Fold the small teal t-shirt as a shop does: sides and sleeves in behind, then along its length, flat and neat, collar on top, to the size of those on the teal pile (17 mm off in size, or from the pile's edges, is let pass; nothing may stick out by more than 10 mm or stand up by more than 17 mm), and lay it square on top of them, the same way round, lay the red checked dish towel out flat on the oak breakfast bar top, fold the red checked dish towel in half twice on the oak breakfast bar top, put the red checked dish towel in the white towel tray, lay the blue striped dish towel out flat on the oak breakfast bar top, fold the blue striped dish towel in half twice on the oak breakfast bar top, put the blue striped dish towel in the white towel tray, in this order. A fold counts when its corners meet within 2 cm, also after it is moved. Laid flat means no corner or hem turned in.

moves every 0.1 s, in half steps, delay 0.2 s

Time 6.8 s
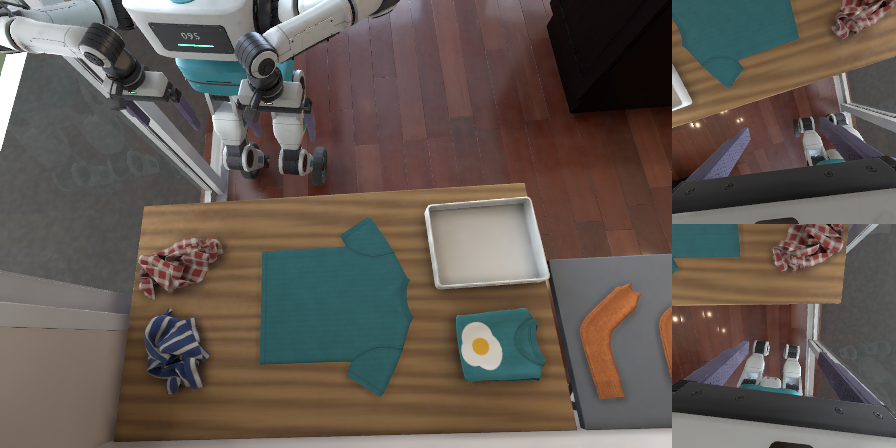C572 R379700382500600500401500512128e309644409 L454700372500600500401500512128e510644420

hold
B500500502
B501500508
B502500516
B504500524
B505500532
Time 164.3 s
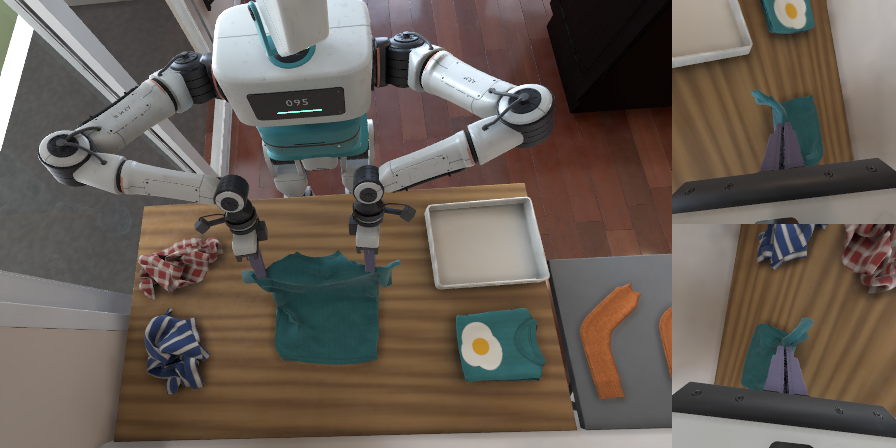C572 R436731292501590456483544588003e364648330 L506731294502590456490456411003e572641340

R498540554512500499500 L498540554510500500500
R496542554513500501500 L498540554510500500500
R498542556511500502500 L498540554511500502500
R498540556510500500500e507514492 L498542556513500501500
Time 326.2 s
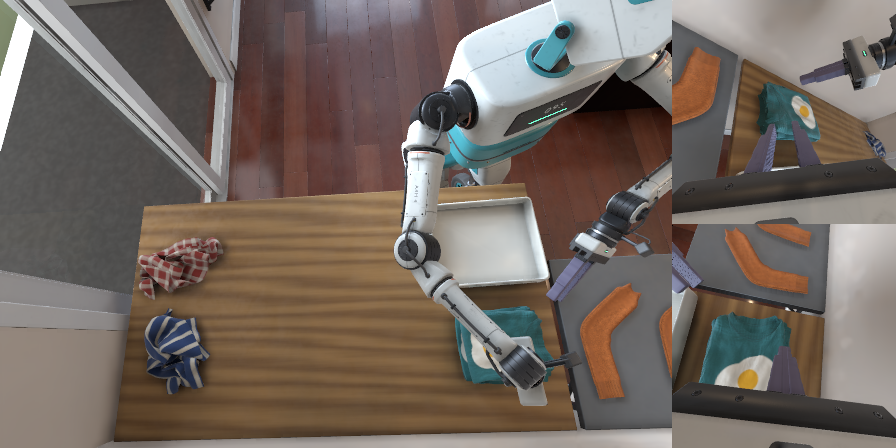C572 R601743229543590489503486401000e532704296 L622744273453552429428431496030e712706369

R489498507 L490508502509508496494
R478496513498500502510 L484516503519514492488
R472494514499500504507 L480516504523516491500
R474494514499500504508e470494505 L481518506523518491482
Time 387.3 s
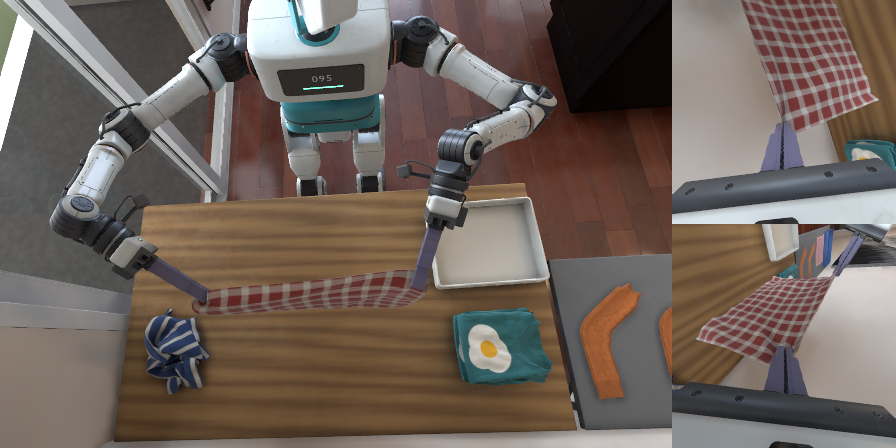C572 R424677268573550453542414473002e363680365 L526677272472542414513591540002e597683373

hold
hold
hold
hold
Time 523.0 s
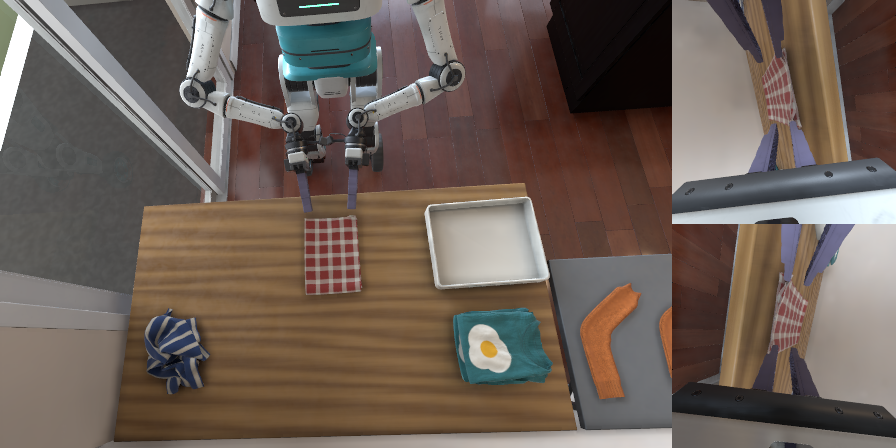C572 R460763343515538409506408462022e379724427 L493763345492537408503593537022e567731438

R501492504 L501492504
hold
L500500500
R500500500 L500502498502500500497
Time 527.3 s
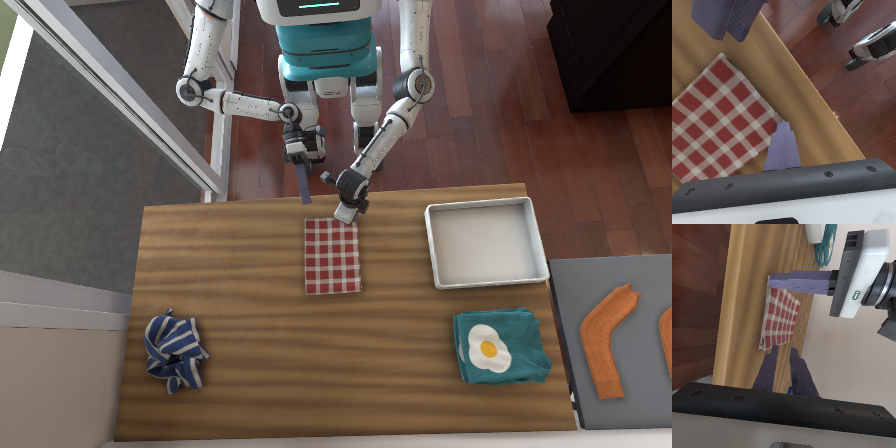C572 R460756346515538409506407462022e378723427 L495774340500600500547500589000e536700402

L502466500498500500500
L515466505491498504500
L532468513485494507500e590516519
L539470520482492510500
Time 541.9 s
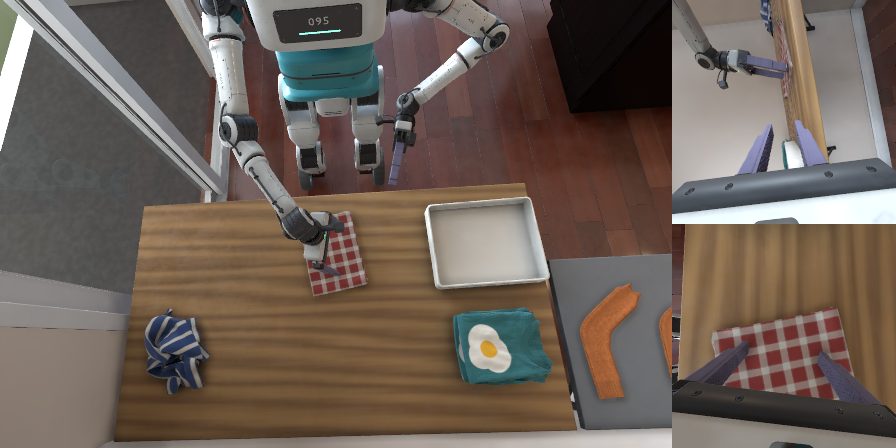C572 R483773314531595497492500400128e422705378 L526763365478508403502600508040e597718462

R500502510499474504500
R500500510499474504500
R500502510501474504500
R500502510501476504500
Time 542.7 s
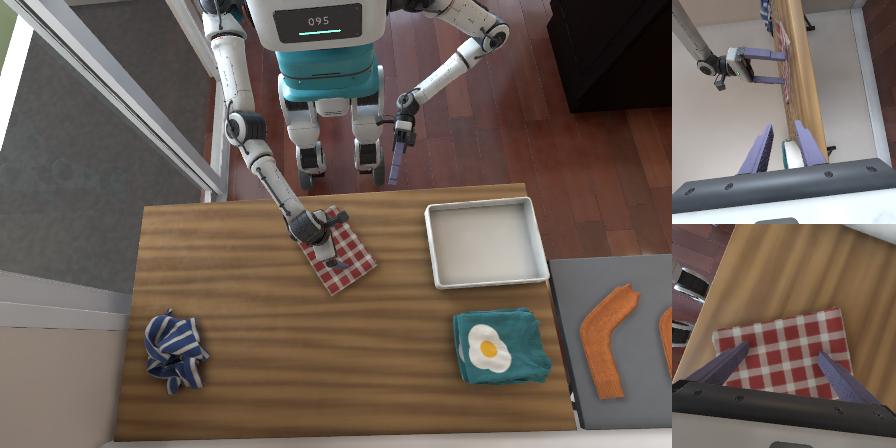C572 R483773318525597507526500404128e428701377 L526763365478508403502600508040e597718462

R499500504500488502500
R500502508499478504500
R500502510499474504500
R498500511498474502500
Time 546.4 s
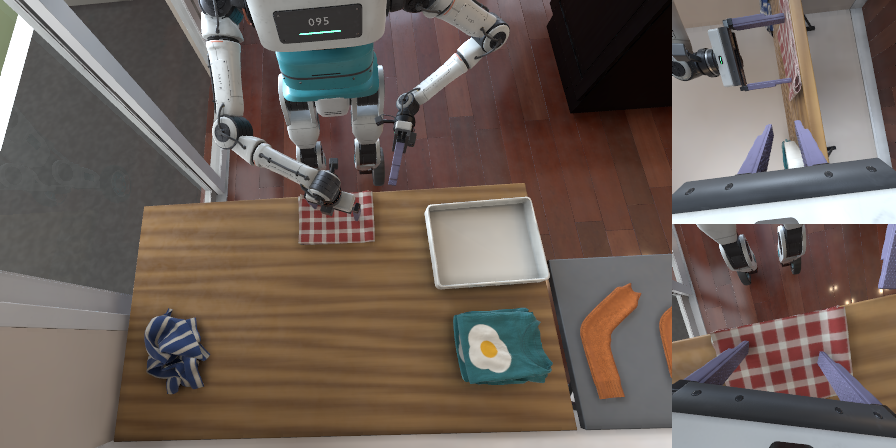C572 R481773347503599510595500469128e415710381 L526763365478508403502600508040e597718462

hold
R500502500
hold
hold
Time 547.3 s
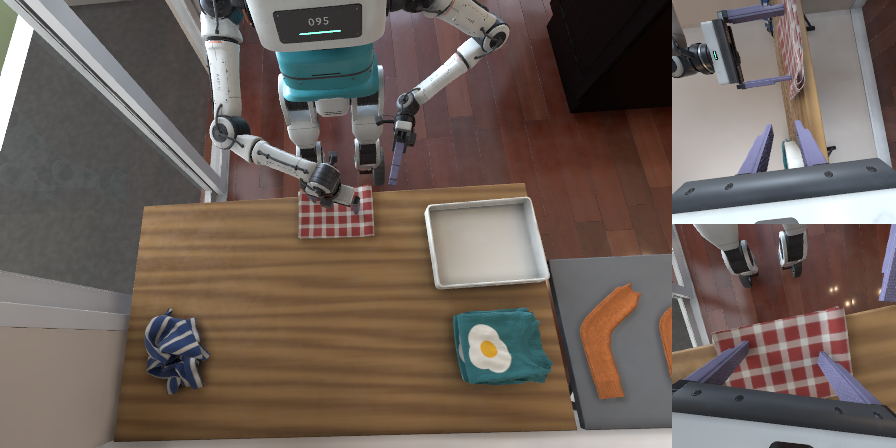C572 R481772351503599510595500469128e413710381 L526763365478509403502600508040e597718462

R500468498
hold
hold
hold
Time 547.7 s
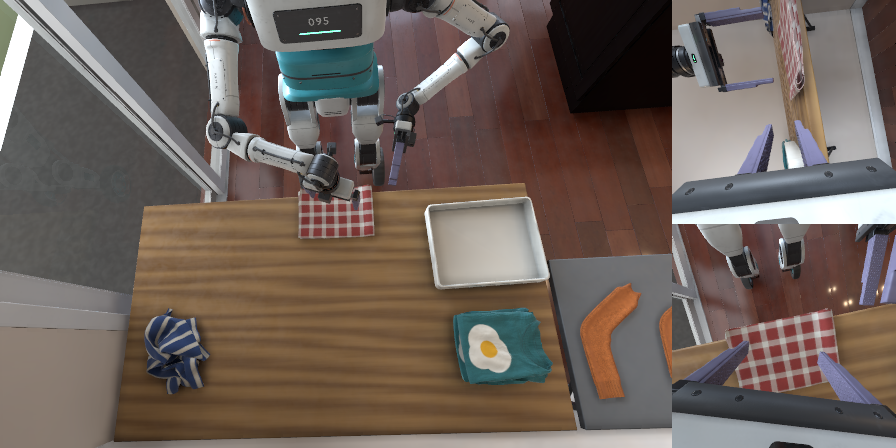C572 R481761351503599510595500469128e413706379 L526763365478508403502600508040e597718462

L502500498
L501500496 B498500500
L502500491 B495500500
L501500487 B493500500
L500500482 B491500500
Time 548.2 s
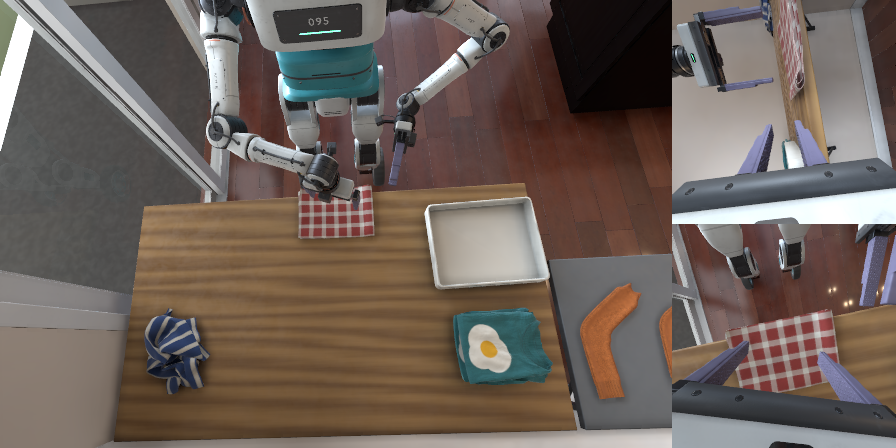C572 R481761351503599510595500469128e413706379 L526763365478509403502600508040e597718462

L501500477 B489500499
L503500477 B487500499
L503500475 B486500500
L502500473 B486500500
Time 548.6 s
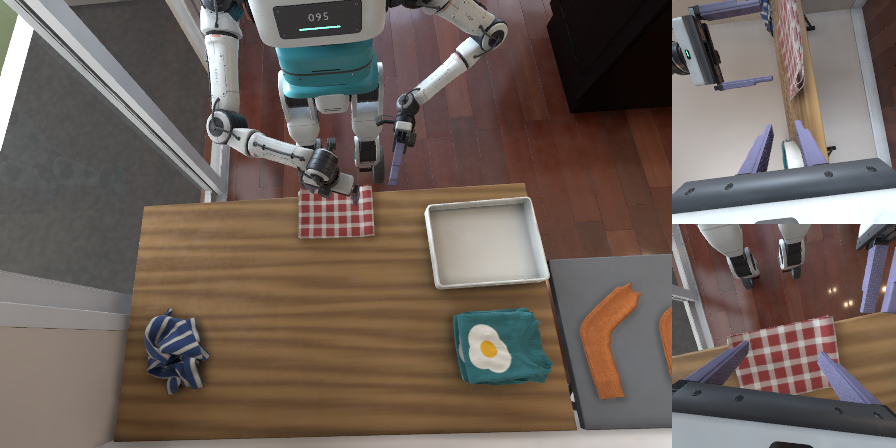C572 R480761355503599510595500469128e413706385 L526763365478508403502600508040e596720465

L502500471 B485500500
R500500500 L502500471 B485500499
L502500473 B485500499
L502500473 B486500500
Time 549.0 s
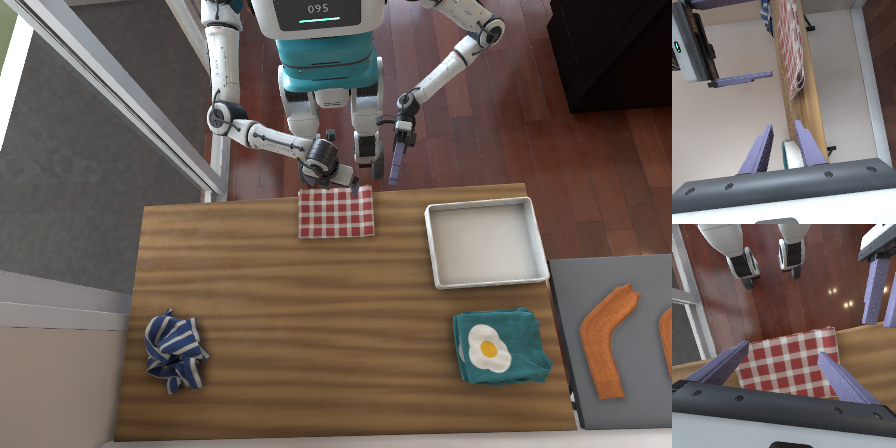C572 R480761362503599510595500469128e412706391 L526763365478508403502600508040e594721469

L503500475 B487500500
L501500477 B489500500
L502500481 B490500500
L501500485 B492500500
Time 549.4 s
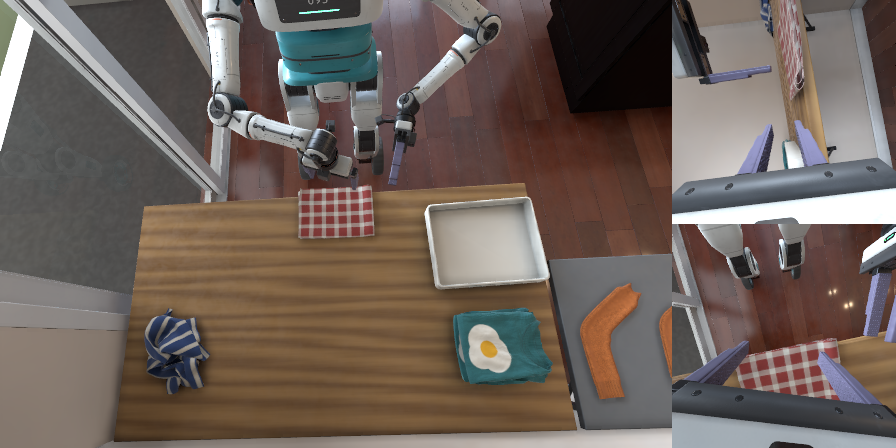C572 R480761368503599510595500469128e412706396 L526763365478508403502600508040e593722472

L502500489 B495500499
B497500499
hold
L500500500
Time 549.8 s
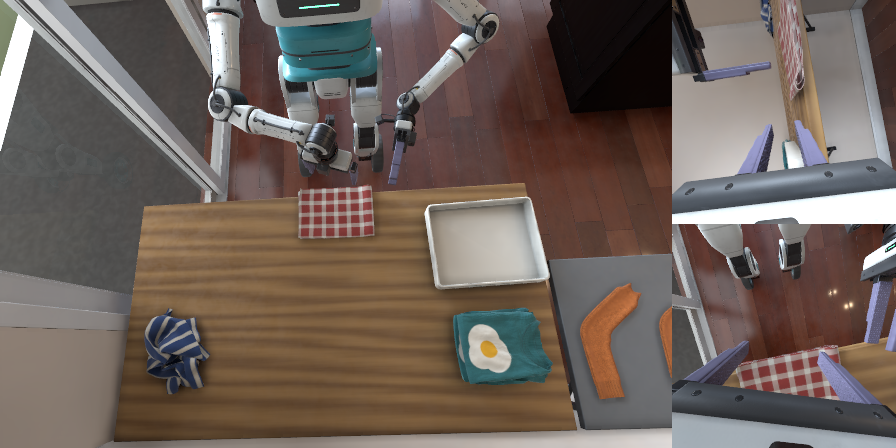C572 R479761371503599510595500469128e412706400 L526763365478508403502600508040e592723474

hold
hold
hold
R492500500490510492493
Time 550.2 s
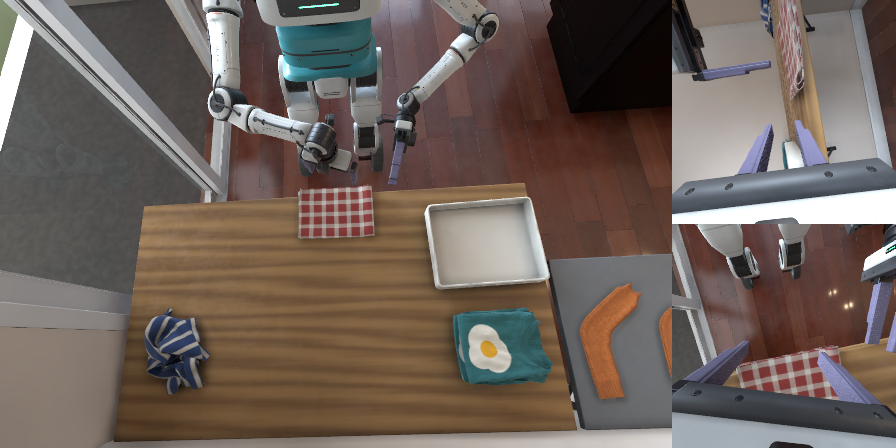C572 R479761371503599510595500469128e412706400 L526763365478509403502600508040e592723474

R484500500480520486487
R480500500480522482500
R482500500480522482480
R482502500478522482500
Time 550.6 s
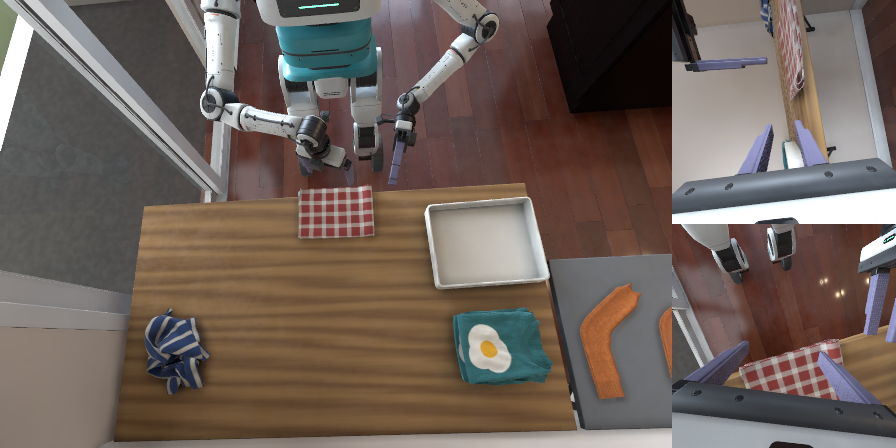C572 R476761371513599498590488458128e401710404 L526763365478508403502600508040e592723474

R480500500478522482488
R480500500480522482500
R481502498480522484494
R481502498480522484500
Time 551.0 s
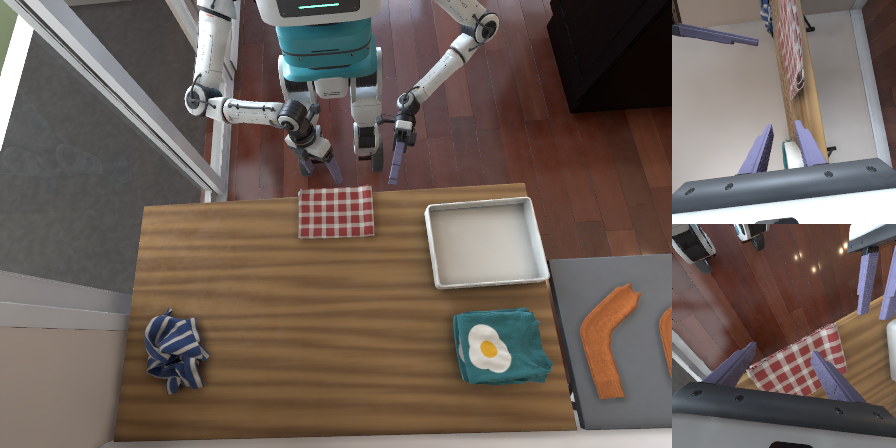C572 R472761371524594478579468447101e388716412 L526763365478508403502600508040e592723474

R480500500478522482493
R480500500478522482500
R482500500480522482493
R481500498480522484500
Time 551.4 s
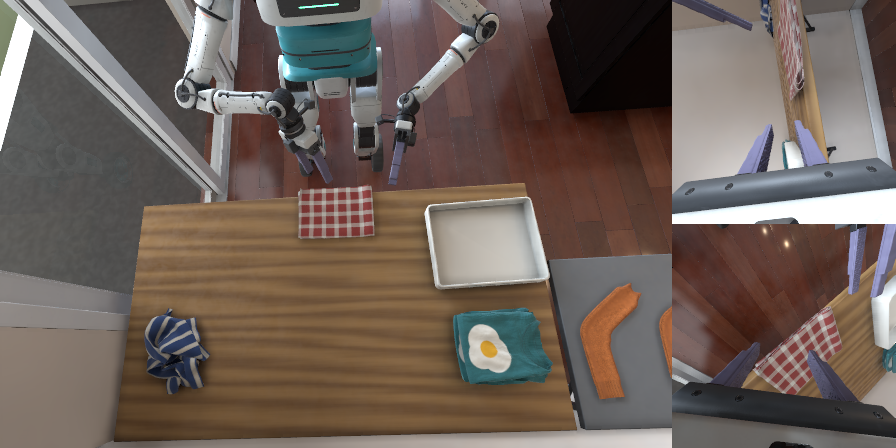C572 R467761371530585458563449442088e377720423 L526763365478508403502600508040e592723474

R479502498478522484494
R480502500478522482500
R482500500478522482493 L498502502
R481498498478522482500 L486510511496496501500
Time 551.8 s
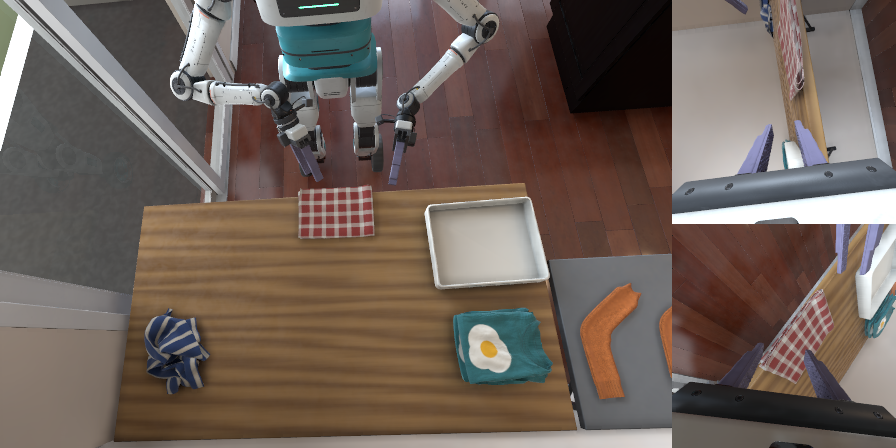C572 R463761371532573439545432443075e371724435 L526763365478508403502600508040e592723474

R479500498478522484493 L474520520494494501503
R479500498478522484500 L468522523494492501500
R481500498478522482494 L468522523492492502505
R481500498478522482500 L469522525492492502500
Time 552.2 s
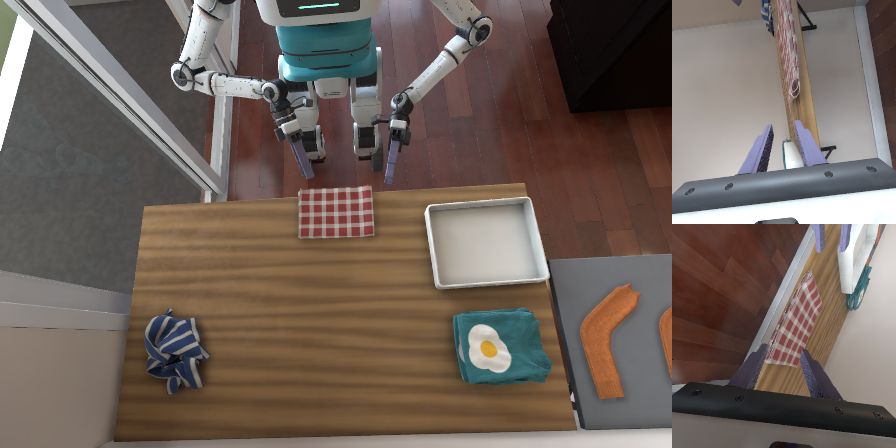C572 R459761371529557423526418449061e369728448 L521766369482505402501600505040e587728476

R481502498476522485497 L468522523494494501500
R485512499473516488500 L468518513494494499500
R492524500469510490500 L466514503
R494530499468506493500 L465512500498498500500
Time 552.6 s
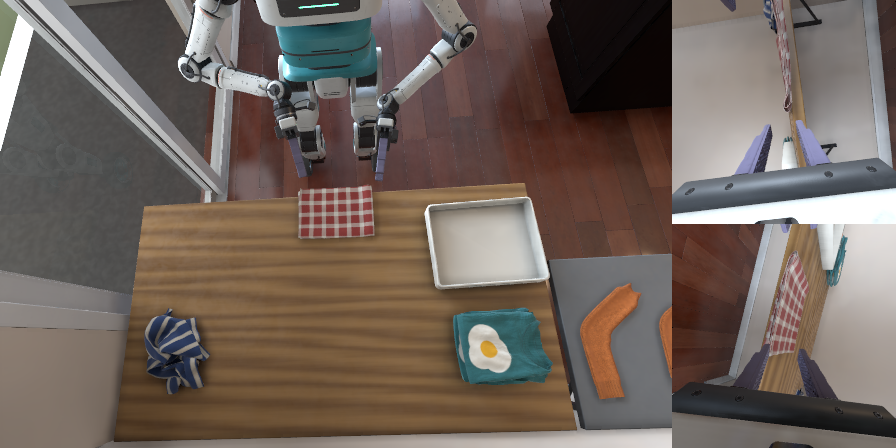C572 R455762371523541412510409460052e370732458 L515770373486500401500600500045e580734477

R496530501468506495495 L467512499496496501500
R496532501470506494500 L467514499496496501500
R496532501470506492500 L467514499498498500500
R496530501468506493500 L467512499498496500500
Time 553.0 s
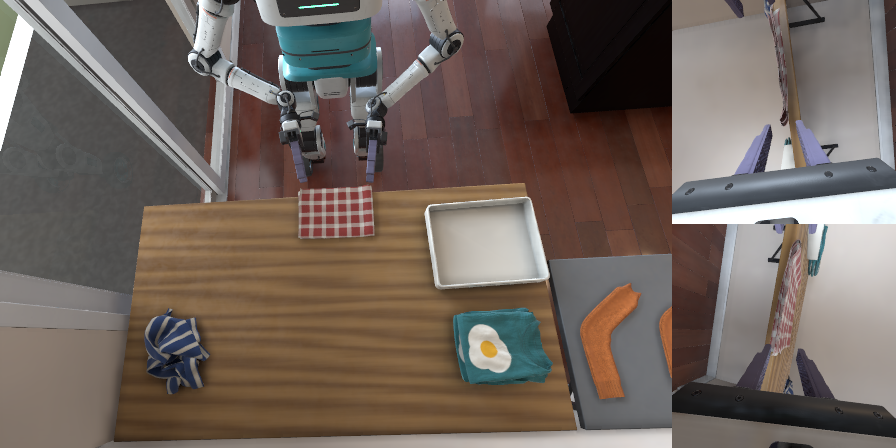C572 R454769371519518404504402482047e375736468 L507773374489497401500600497045e571739477

R498526500470504494500 L469510499498496500500
R500514500483502496500 L481508498498498500500
R500504500496500499497
R500500500500500500500 L500500500
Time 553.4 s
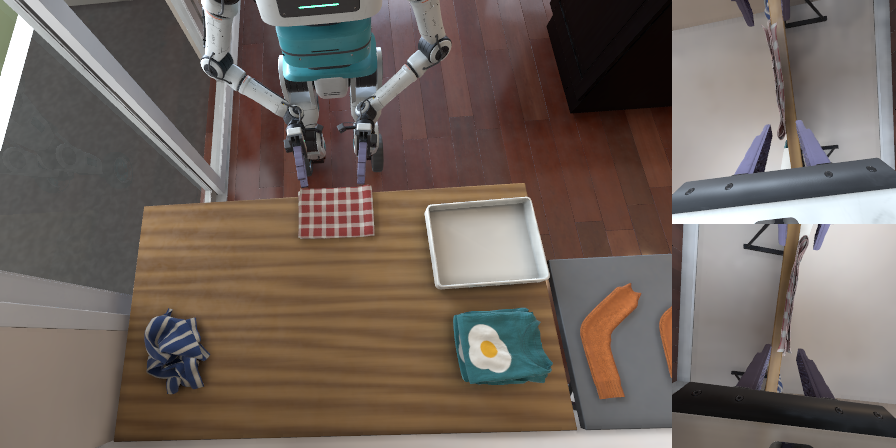C572 R453775371516495401499400505047e385741467 L500776373492494400499600494045e562743475

hold
hold
hold
hold
R497498495506506501511
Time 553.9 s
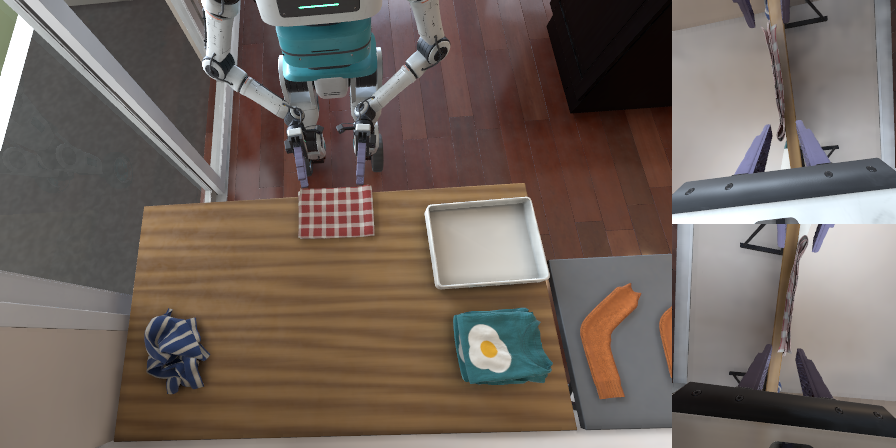C572 R453775371516494401499400505044e385741467 L500776373492494400499600494045e562743475

R495496487511510502500
R496494474509508502500
R498496464
R500500465
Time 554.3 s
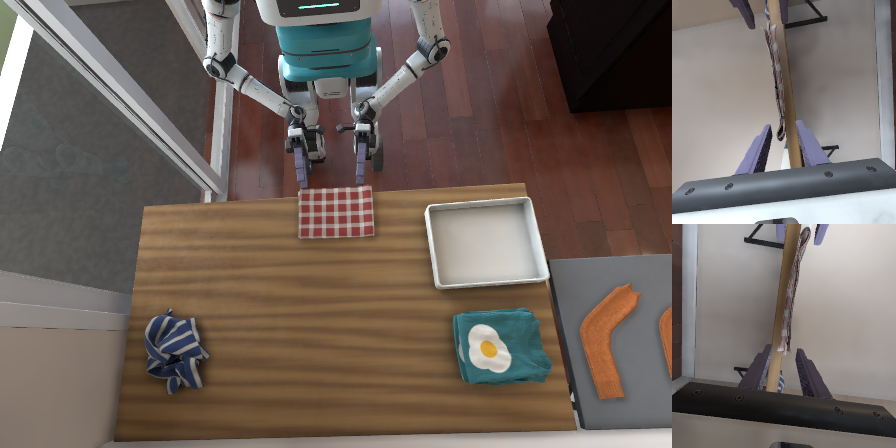C572 R453775369512500401500400500044e385741468 L500776373492494400499600494045e562743475

R503506475
R501512485
R499522496
R500526500
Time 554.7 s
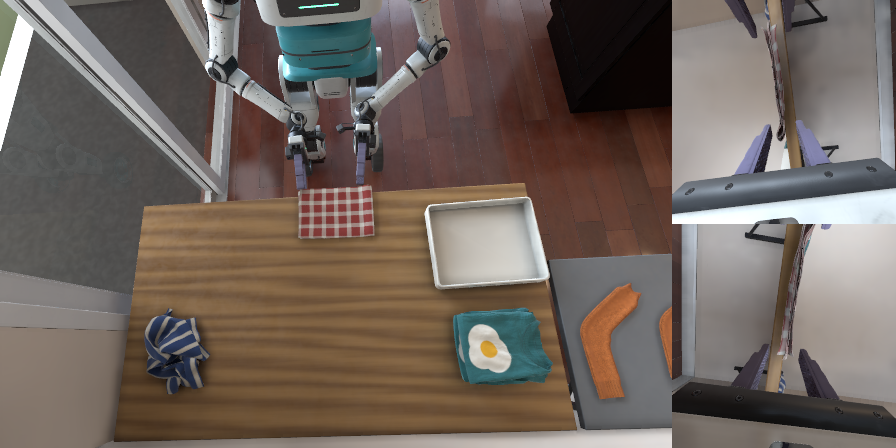C572 R453776363511500401500400500055e388742464 L500776373492494400499600495045e562743475

R500522500
R500518500
R500516502
R500510502
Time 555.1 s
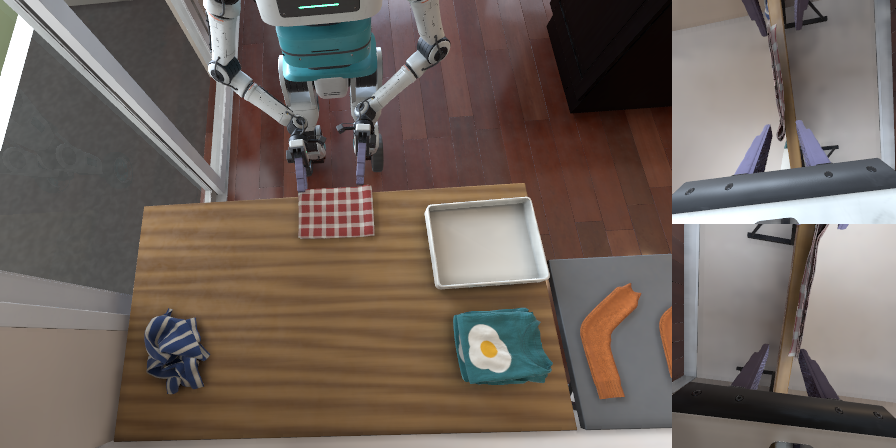C572 R453781362511500401500400500055e390743463 L500776373492494400499600495045e562743475

R500504500500500500500
hold
hold
hold
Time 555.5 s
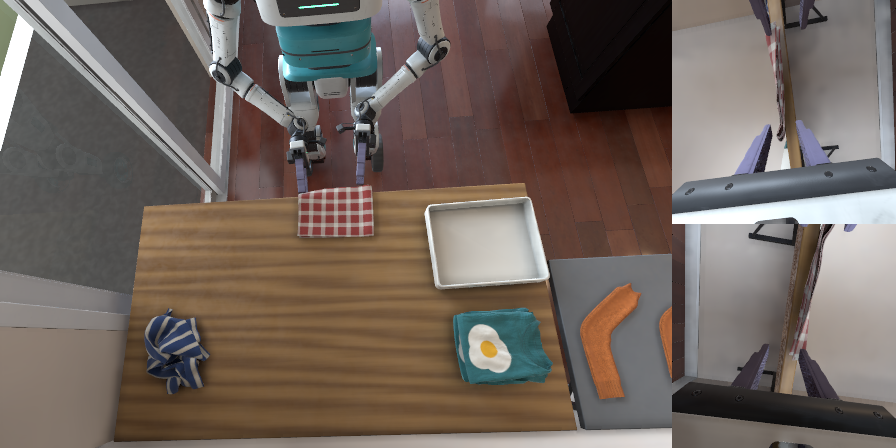C572 R453782363511500401500400500055e391743463 L500776373492494400499600494045e562743475

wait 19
R500500510
R499500523500500500495
R499496531
R501490533500500500492
R502482528
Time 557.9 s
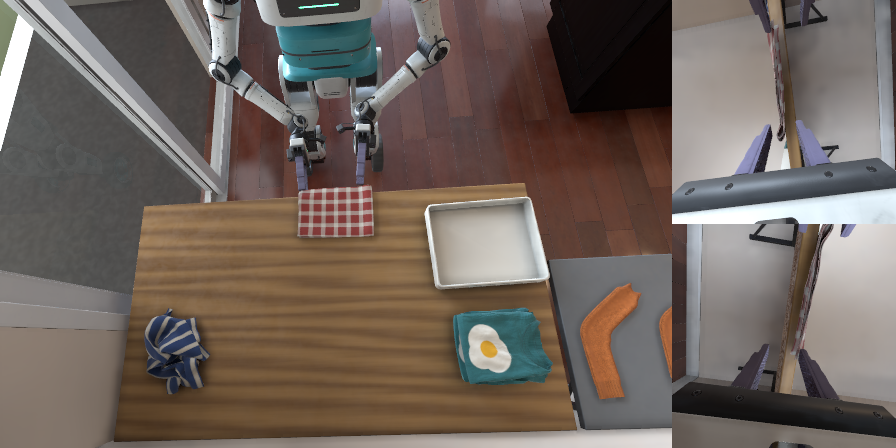C572 R453782366511500401500400500055e390743464 L500776373492494400499600494045e562743475

R502472518498500500490
R502474510494494499500
R503480503489490498500
R502488500491492498500
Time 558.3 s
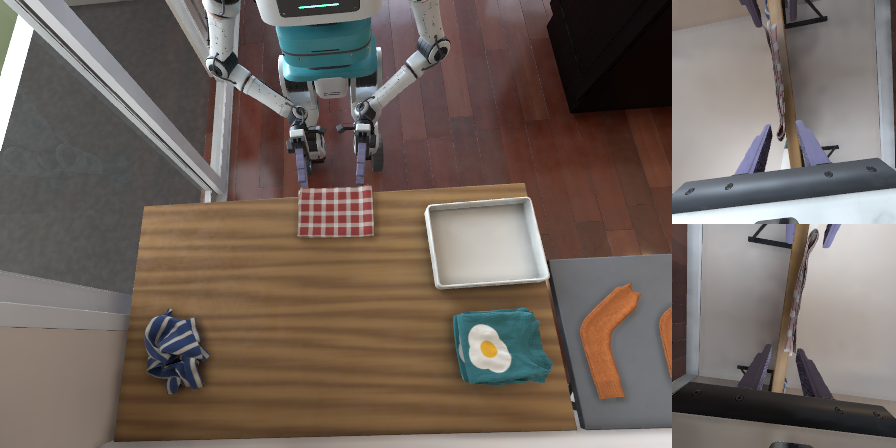C572 R453778371512499401500400501045e387742469 L500776373492494400499600494045e562743475

hold
hold
hold
R504482499513502501487 L500482498512500499488e521492503
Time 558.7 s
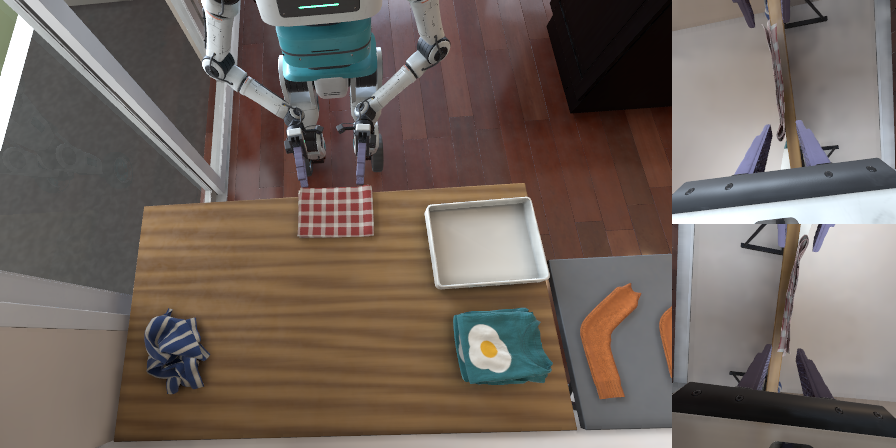C572 R453776371516495401499400505045e385741467 L500776373492494400499600494045e562743475

R506464499526502505475 L498464498526500498475e534486507
R508458500528500506500 L494458499530500497500e529488512
R509460496528498506468e483492508 L493462495528500498472
R515472476530498504500e499500486 L490472475528500498500
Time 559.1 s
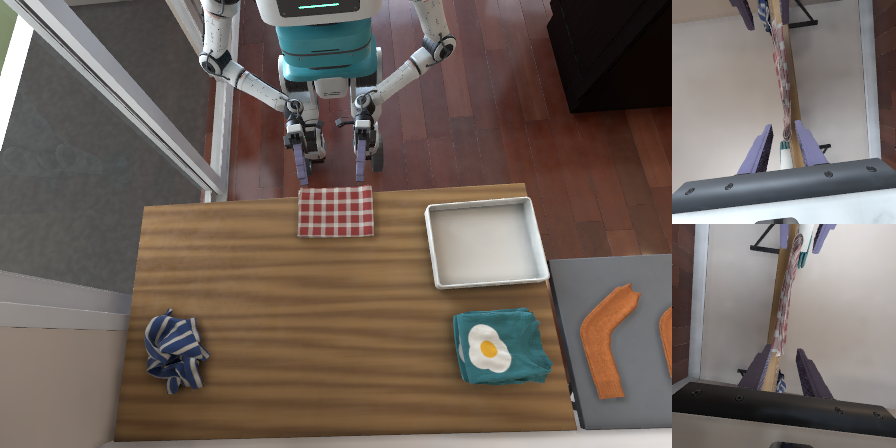C572 R454769371515510402501400490026e381739471 L500769373492510401500599510020e567741477

R523484456530500504495e518508461 L488482456530500497495
R526490449530500506500 L488488445530500497500
R526490449530500506493 L488492447530500497493
R526490449530500506500 L486492448530500497500
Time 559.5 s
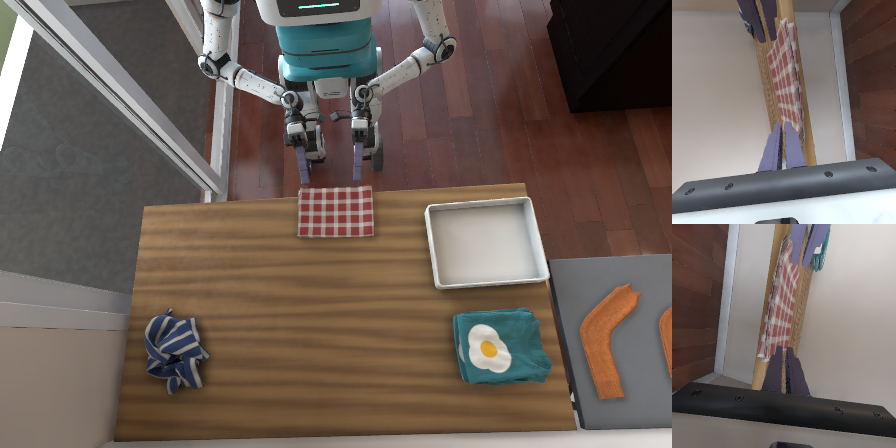C572 R459764363515532407505405468006e384740464 L497764365492532406502595532006e565742471

R526494451528498506500 L487492450528502498500
R517506457517498502500 L492504455518502498500
R508516461506500501500 L497516460506500501500
R502520463 L500520463
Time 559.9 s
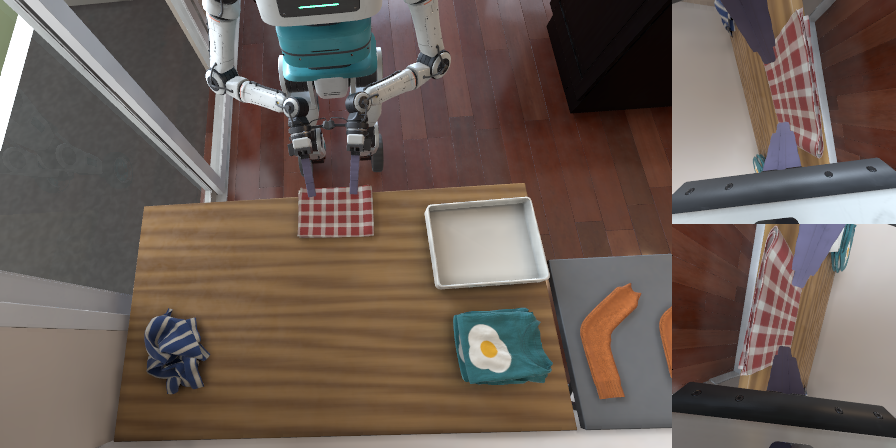C572 R464763352514549414508413451000e391741450 L495763353493549413504587549000e559742456

R502518463 L502520465
R499520478 L503522479
R499522494 L501520494
R500522502 L498520500
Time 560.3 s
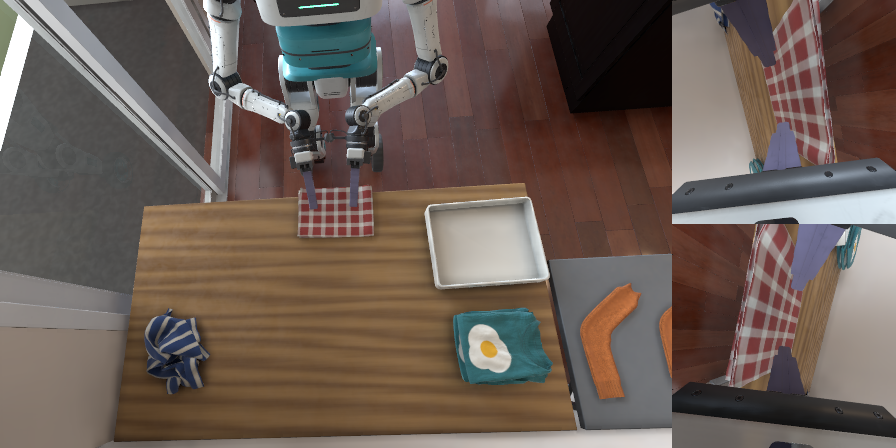C572 R464768345514550414508413451000e393740446 L495768346493550414504587550000e557741452

R500520502 L498520502
L500512500
R500504500
R502500489 L500500492
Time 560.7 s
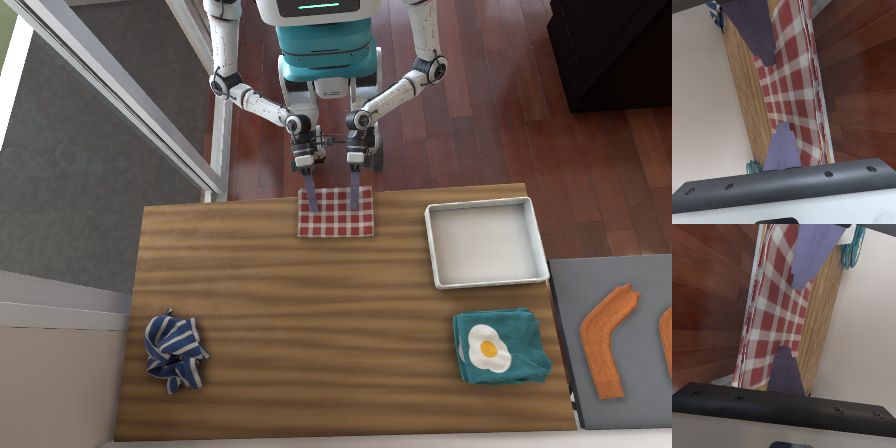C572 R464772345514550414508413451000e394741447 L495772347493550414504587550000e557742453

R502500479 L502500481
R501500475 L503500477
R501500475 L501500477
R501500475 L502500479
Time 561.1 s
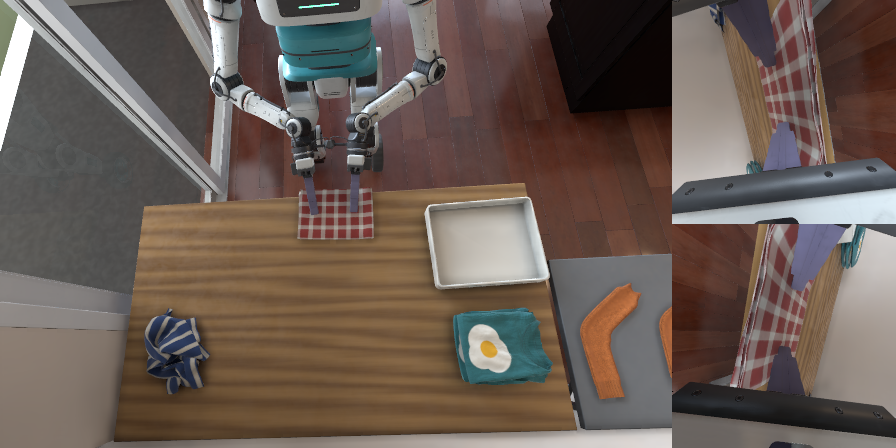C572 R464772342514550414508413451000e394741445 L495772344493550414504587550000e557741452

R501502477 L502500479
R501500487
R499498496 L499498496
R500488500 L500488500
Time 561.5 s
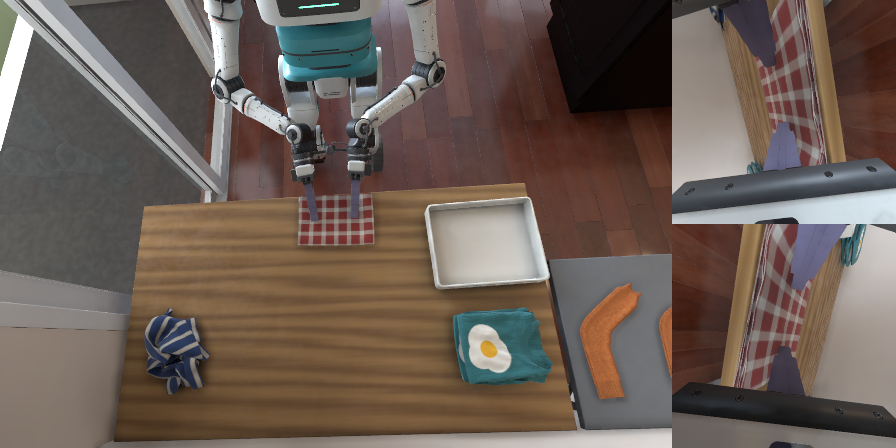C572 R464772337514550414508413451000e396740442 L495772339493550414504587550000e555741449

R500478500 L500478500
R500472500 L500472500
R499474504 L501474504
R494486528491500498500 L504482526496500499500
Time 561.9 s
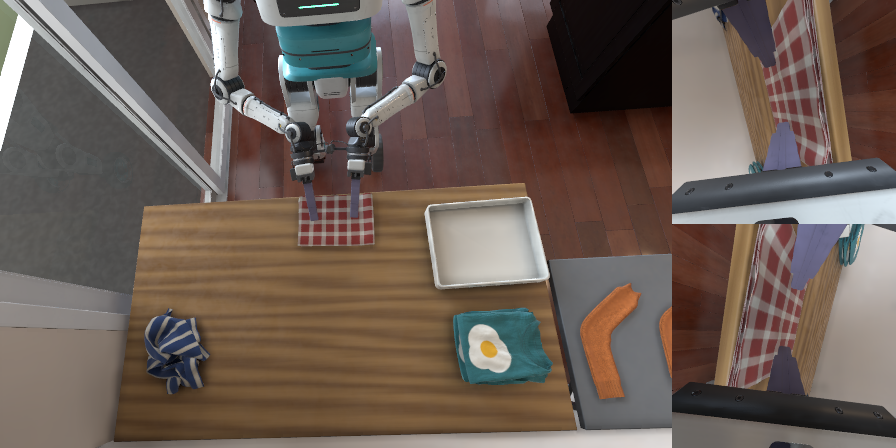C572 R464768337514550415508413451000e396739441 L495768339493550414504587550000e556740448

R489496554483500496500 L505492550490500500500
R488500566479500497500 L506496562488500501500e526508554
R488502566479500497500 L506496562488500501500
R490504564481500496500e476504569 L505498560488500501500
